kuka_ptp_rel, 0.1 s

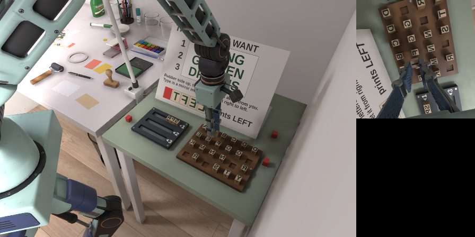R joints -10 44 12 100 -25 37 -96, 532 143 82, 8 -9 -99, -71 -70 0, 17. Torso joints 354. Base. Camera 316 -364 673, 14 69 -71, 98 -21 -1

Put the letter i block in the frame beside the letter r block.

PTP_REL {A1 -2.79, A2 -0.91, A3 -0.14, A4 1.89, A5 -0.16, A6 -0.68, A7 3.17}
GRIP(0.2)
